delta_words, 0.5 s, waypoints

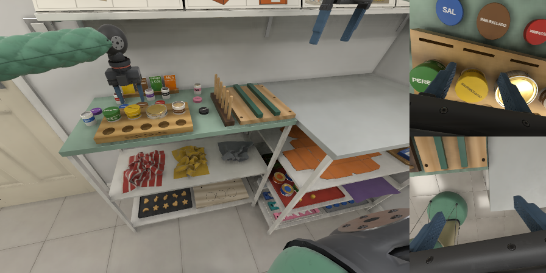R 358 88 517, 0 100 0, 94 0 34, 110. L -296 315 580, 0 100 0, 98 0 20, 67. Base. Camera 397, 0 67 75, 100 0 0

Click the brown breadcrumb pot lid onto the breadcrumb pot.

R away 1 tipaway 0 L left 4 down 43 away 75 tipaway 0 open 7 B500500500
